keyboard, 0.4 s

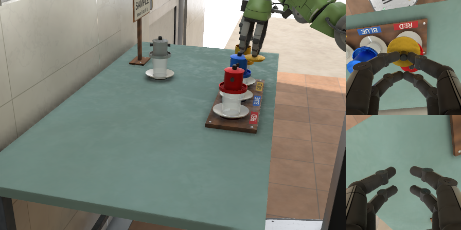R 315 412 1689, -10 99 7, -59 0 -81, 22, tips 18 -19 147, 18 19 147, -18 19 146, -18 -19 147. L 229 337 1201, -11 99 3, -39 -1 -92, 9, tips 18 13 146, 18 -13 146, -18 -6 144, -18 7 144. Base. Camera 557, 1 42 91, 100 -2 0

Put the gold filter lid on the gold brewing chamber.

R> d6 r4 s8 L> d9 r4 w92 x9
